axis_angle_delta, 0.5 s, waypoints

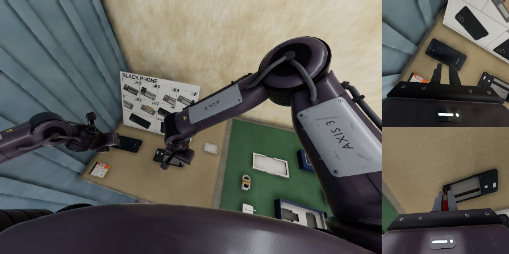R 363 73 905, -1 0 -100, 38 92 -1, 10. L 402 382 971, 44 12 -89, 26 -97 0, 17. Base. Head 5 54. Camera 127 10 1511, 58 5 -81, 9 -100 0

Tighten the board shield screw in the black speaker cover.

right position: -0.2 0.0 -0.4; rotation: 0.00 -0.01 -1.00 51.9; gripper: 0.0
left position: 0.0 0.0 0.0
base: 0.0 0.0 0.0
head: 0.1 0.0
